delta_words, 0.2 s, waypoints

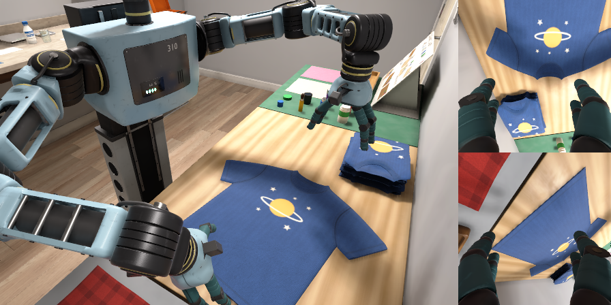R -37 466 297, 25 88 41, -21 -37 91, 112, tips 19 -66 131, 19 66 131, -19 66 131, -19 -66 131. L 263 353 576, 0 100 0, -74 0 68, 112, tips 19 66 131, 19 -66 131, -19 -66 131, -19 66 131. Base. Camera 584, 0 58 81, 100 0 0

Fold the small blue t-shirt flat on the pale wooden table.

R right 75 up 11 away 10 tipnear 22 ccw 31 tipleft 4t500500500i500500500r500500500 L left 1 tipaway 0 B500500500
